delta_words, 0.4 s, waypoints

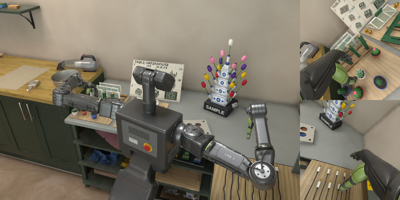R 510 809 996, 0 100 0, 54 0 84, 96, tips 15 -12 123, 21 106 124, 4 106 125, -13 107 122, -28 104 102. L -427 927 1537, 2 100 1, -49 2 -87, 56, tips 15 -11 125, 24 -82 125, 6 -82 125, -10 -40 67, -21 -39 60. Base. Camera 1065, -1 53 85, 100 1 0

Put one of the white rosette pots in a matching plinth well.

R right 0 tipaway 0 L left 6 down 82 near 3 tipleft 1 close 1t500500500i500500500m500500500l501500499 B500500500
